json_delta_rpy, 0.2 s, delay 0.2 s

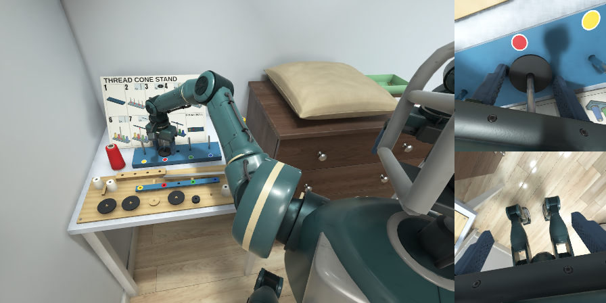R 352 -21 1063, 0 0 -100, 0 -100 0, 110. L 278 720 798, 1 0 -100, -18 98 0, 66. Base. Camera -216 168 1417, 66 35 -66, 50 -87 4

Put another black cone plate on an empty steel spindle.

{"left": {"position": {"x": -18.0, "y": -0.5, "z": 31.0}, "rotation": {"roll": 0.0, "pitch": -0.1, "yaw": -2.0}}}
